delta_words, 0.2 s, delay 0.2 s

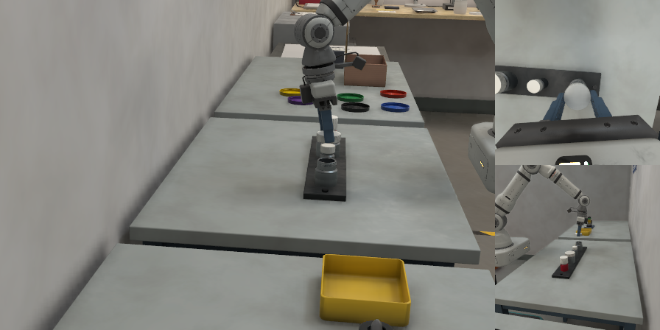R 182 408 1536, 18 98 0, 3 0 -100, 48. Base. Camera 539, 1 30 95, 100 -2 0

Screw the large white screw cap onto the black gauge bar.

R down 32 close 6 B500500500
